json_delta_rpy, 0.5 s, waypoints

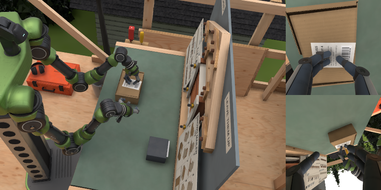R 548 -33 184, 29 69 -66, -84 52 17, 70, tips 0 -44 146, 12 43 147, -12 43 147. L 592 197 109, 3 -1 -100, 87 -49 3, 13, tips 0 15 146, 12 -14 147, -12 -14 147. Base. Camera 416 -909 1472, 14 58 -80, 99 -14 6

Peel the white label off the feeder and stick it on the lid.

{"right": {"position": {"x": 0.0, "y": 0.1, "z": -0.1}, "rotation": {"roll": 0.3, "pitch": 0.3, "yaw": -0.1}, "thumb": {"thumb_x": 0.0, "thumb_y": -0.3, "thumb_z": 0.0}, "index": {"index_x": 0.0, "index_y": -0.7, "index_z": 0.4}, "middle": {"middle_x": 0.0, "middle_y": 0.4, "middle_z": 0.0}}, "left": {"position": {"x": -0.3, "y": -0.3, "z": -11.9}, "rotation": {"roll": 0.0, "pitch": -0.1, "yaw": 0.0}, "thumb": {"thumb_x": 0.0, "thumb_y": 0.2, "thumb_z": 0.1}, "index": {"index_x": 0.0, "index_y": -0.9, "index_z": 0.5}, "middle": {"middle_x": 0.0, "middle_y": -0.7, "middle_z": 0.3}}, "base": {"forward": 0.1, "left": 0.2, "turn_left": 0.0}}
